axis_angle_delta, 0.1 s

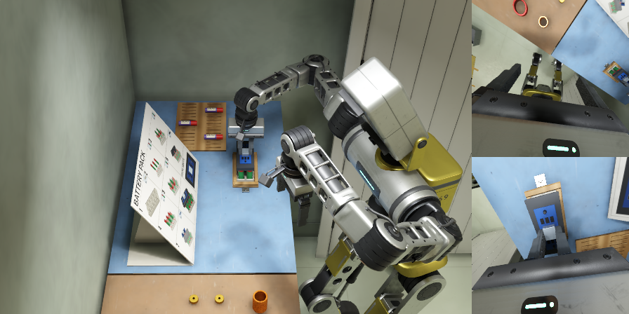R 281 -424 93, 0 0 -100, 94 -35 0, 21. L 340 24 334, 0 0 -100, 0 -100 0, 110. Base. Camera 831 918 1484, -26 -67 -70, -93 36 0

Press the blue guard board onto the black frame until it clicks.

right rotation: -0.78 -0.60 -0.20 0.1; gripper: 0.0
left position: 0.0 0.0 -0.1
